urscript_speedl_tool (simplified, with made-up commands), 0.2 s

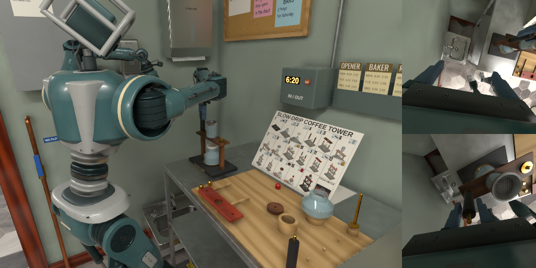R 0 323 1182, -1 100 -1, 32 0 -95, 35. L -237 219 1282, 29 95 8, 50 -8 -86, 110. Base. Camera 566, -1 33 94, 100 2 0

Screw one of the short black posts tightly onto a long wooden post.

right: speedl(in_tool([0.000, -0.007, 0.000, -0.03, 0.00, -2.17]), a=5)
right: rq_move(175)
left: speedl(in_tool([0.000, 0.000, 0.000, 0.00, 0.00, 0.00]), a=5)
left: rq_move(0)
set_base([0.000, 0.000, 0.00])
